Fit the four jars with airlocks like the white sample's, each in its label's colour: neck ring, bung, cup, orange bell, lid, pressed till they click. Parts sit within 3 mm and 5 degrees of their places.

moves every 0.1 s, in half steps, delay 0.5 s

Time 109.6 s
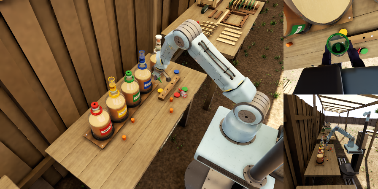C547 R515721490479597515560500580034e544607435

R471454480512498518500
R475462486511500515500
R474462484511500515500
R476466484509500514500
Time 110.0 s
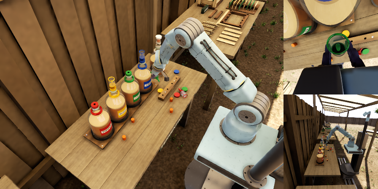C547 R510715487475595519560500580034e546602432

R476466489510498513500
R475468488510498513500
R472466489511500515500
R463456486515500521500
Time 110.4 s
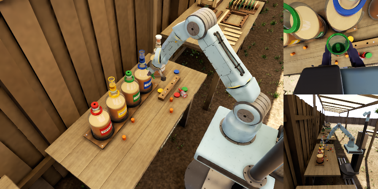C547 R503704483462588528559500580034e556593433

R445444481520498527500
R429438479520498531500
R419442482520498531500e500524523
R415456487520500527500e479532520
